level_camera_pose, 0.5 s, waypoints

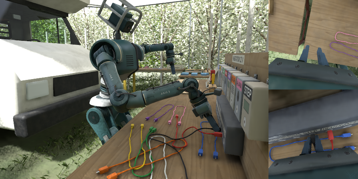R 338 303 729, 51 84 -18, -35 1 -94, 14. L 315 141 1472, 19 98 -8, -35 0 -94, 28. Base. Camera 368, 0 18 98, 100 2 0
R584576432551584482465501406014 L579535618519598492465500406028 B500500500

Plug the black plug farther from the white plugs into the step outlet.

R586576431548586483465500406000 L579536618519598493465500406028
